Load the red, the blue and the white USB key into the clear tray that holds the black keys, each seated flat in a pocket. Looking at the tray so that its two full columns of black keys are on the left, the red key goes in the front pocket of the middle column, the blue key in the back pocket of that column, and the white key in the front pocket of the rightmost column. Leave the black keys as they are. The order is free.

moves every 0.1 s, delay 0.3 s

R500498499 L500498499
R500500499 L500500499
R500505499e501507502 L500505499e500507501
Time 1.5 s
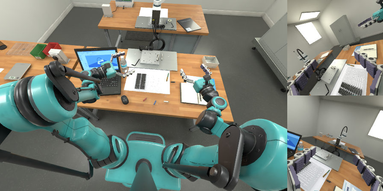C562 R570624363477507597597494524116e548548247 L479623374584507554550530419116e450550273

R500512499e501514501 L500513499e500514501
R500520499e501522502 L500521499e500522502
R500527499e504526505 L500527499e498527504
R500532498e507528510 L500531498e498529507
R500531499e505528508 L500530499e498529505
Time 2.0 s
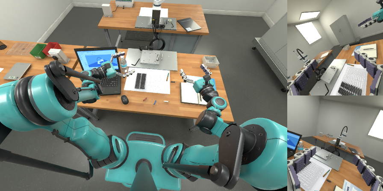C562 R570624363477507597597494524116e548548247 L479623374584507554550530418116e450550274

R500528499e503527504 L500528499e499528503
R500524499e500527500 L500524499e500527500
R500525498e500527500 L500525498e500528501
R500526498e500528501 L500526499e500528501
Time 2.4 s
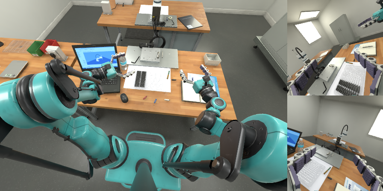C562 R570626363477507597597494524116e550548250 L479625374584507554550530419116e449551275

R500527499e501528502 L500527499e499528502
R500526500e501527501 L500526500e500528501
R500525499e501527501 L500525499e500527501
R500525499e500527500 L500525499e500527500
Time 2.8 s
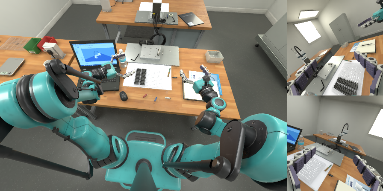C562 R570626363477507597597494524116e550548250 L479625374584507554550530418116e449551275

R500525498e500527500 L500525498e500527500
R500525499e500527500 L500525499e500527500
R500522499e497527496 L500522499e501526497
R500516499e494524491 L499516499e502523494
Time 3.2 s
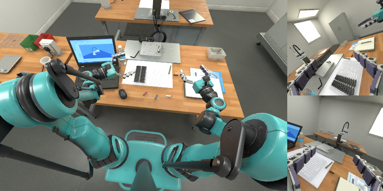C562 R570626363477507597597494524116e550549250 L479625374584507554550530418116e449552275

R500509499e495516492 L500509499e502515494
hold
L500500499
hold
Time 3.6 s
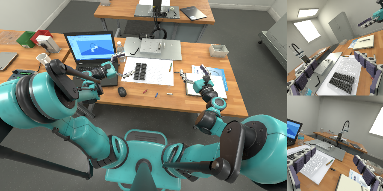C562 R570624363477507597597494524116e548548247 L479623374584507554550530418116e450550273

hold
hold
R507498497500502500500 L504504498497500501495
R516498495500504500500 L510511497493500502486
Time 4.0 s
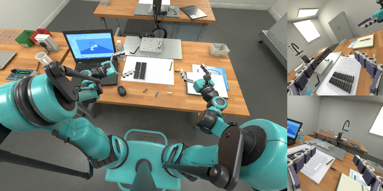C562 R570624363477507597597494524116e548548247 L479623374584507554550530418116e450550273

R525499493500506500500 L517520494488500504500
R529499491500507500500 L522527492485500506486
R528499492500507500500 L525534490482500507500
R522499493500506500500 L525537489480499509486
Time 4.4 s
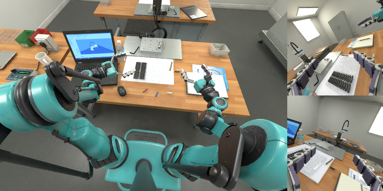C562 R574624362480507598598494521116e548548247 L481626374584512553549525417102e451550273

R513499495 L524539487479498510500
L523540486479497511484
R502498498 L521540484480495512500
L518540483481494512485
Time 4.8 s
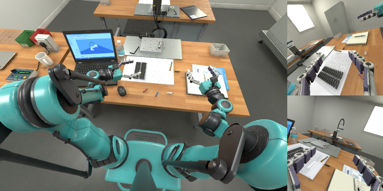C562 R582624360486507599599494514116e549548247 L489637371582528550548513413079e453550272

L515540483482493513500
L513540482483491514487
L511540482485490515500
L508539482487489516500
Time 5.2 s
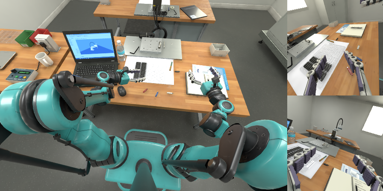C562 R583624359487508599599494513116e548548247 L496652366573551545553498415053e456549270

L505536484490489515500
L503531486493489514500
L501523489496490511500
L500516491498493508500
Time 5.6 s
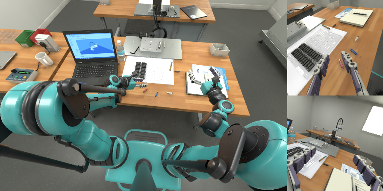C562 R583624360487508599599494513116e548548247 L500666360558569543563495423042e458549270

L500508495499496505500
hold
L499500499500499501500
L499499499
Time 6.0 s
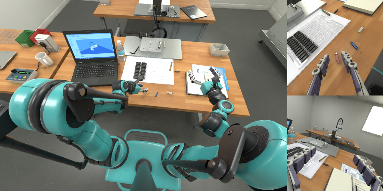C562 R583624360487508599599494513116e548548247 L500672358547576545570499429042e460549271

hold
hold
hold
hold
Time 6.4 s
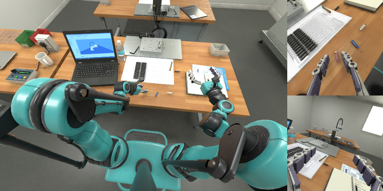C562 R583624359487507599599494513116e548548247 L500673357545577546571500430042e460549270

R499497499 L500497499
hold
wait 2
L499499499
hold
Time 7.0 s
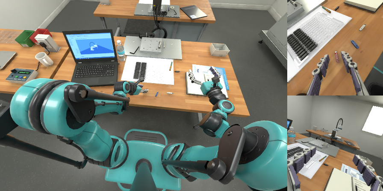C562 R582624360487507599599494513116e548548246 L500673357545577546571500430042e460549270

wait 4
L500504498500500500487
L501510498500500500486
L501513498
L501512499
L500510499
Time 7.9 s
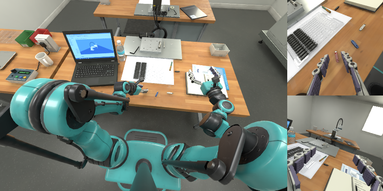C562 R582624360487507599599494513116e548548246 L500674357545577546571500430032e461550272

L500508499
L500506499
hold
hold
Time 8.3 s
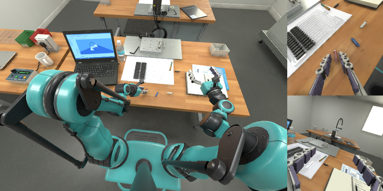C562 R582624359487508599599494513116e548548246 L500678357545577546571500430028e462551278

hold
L499499499500500500479
hold
hold
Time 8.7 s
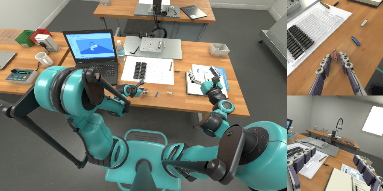C562 R582624359487507599599494513116e548548246 L500679357545577546571500430028e462552280

hold
L500497500
L500492500
L500485499
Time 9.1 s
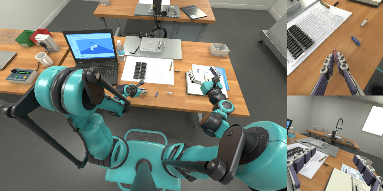C562 R582624359487507599599494513116e548548246 L500680357545577546571500430011e462552280

L500481499
L499480498
L499486499
hold
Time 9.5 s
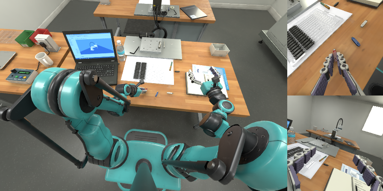C562 R582624359487507599599494513116e548548246 L500676357545577545571500430011e461550275

hold
hold
L500498499
hold
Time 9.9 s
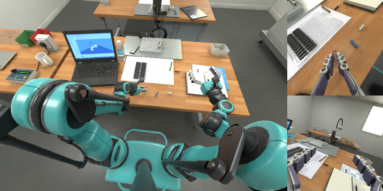C562 R582624360487507599599494513116e548548246 L500673357545577546571500430011e460549270

L501497503500502501500
L502496509499505502500
L504493517499509505500
L505490524498514507500
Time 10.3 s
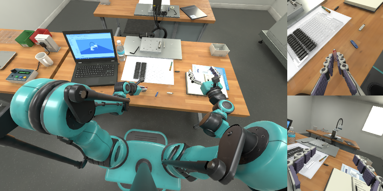C562 R582624360487507599599494513116e548548246 L501673357545577545570501429011e460549270

L506487528498518508500
L506485531497521509500
L505485531497522508500
L505486530497523508500
